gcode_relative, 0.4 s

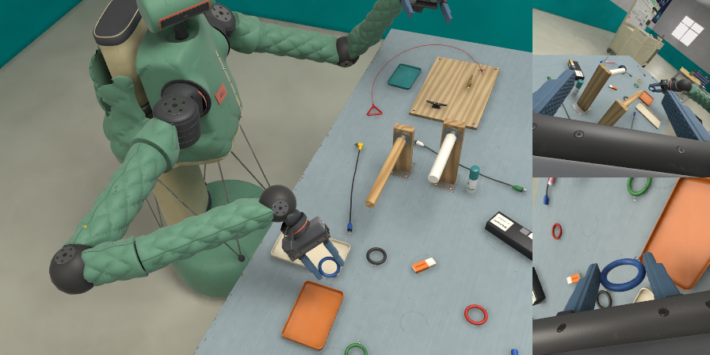R 557 -652 131, 57 -31 -76, -81 -39 -44, 54. L 790 64 365, 22 -97 -7, -91 -24 33, 110. Camera 682 -1399 1315, -20 64 -74, 98 16 -13

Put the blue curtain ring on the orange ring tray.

T1 G91 G1 X-23.6 Y-39.5 Z-22.7 A-11.6 B9.9 C1.0 S44.1
